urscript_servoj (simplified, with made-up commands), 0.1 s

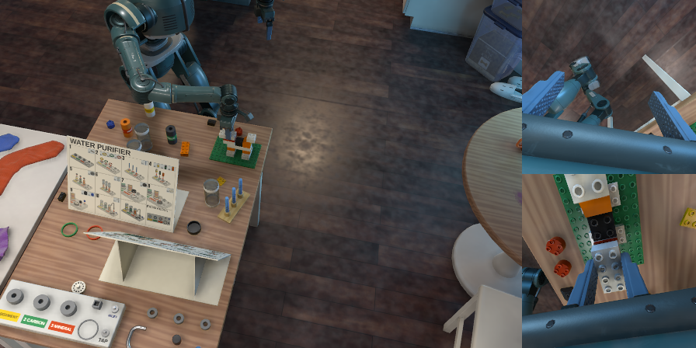R joints 82 35 -91 79 -96 84 19, 541 -196 115, 1 -1 -100, 43 -90 1, 31. L joints 72 68 -57 127 94 -107 -66, 345 278 242, 0 0 -100, 83 -56 0, 110. Torso joints 379. Base. Camera 1355 -1140 1567, -33 48 -81, 79 61 4
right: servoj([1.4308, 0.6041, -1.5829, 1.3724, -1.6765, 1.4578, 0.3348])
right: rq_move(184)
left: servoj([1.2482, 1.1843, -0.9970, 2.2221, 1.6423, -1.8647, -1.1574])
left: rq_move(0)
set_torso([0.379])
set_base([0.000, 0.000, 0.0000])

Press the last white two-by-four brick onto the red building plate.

right: servoj([1.4354, 0.6134, -1.5823, 1.3910, -1.6744, 1.4630, 0.3430])
right: rq_move(254)
left: servoj([1.2522, 1.1841, -0.9945, 2.2225, 1.6470, -1.8685, -1.1558])
set_torso([0.378])
set_base([0.000, 0.000, 0.0003])
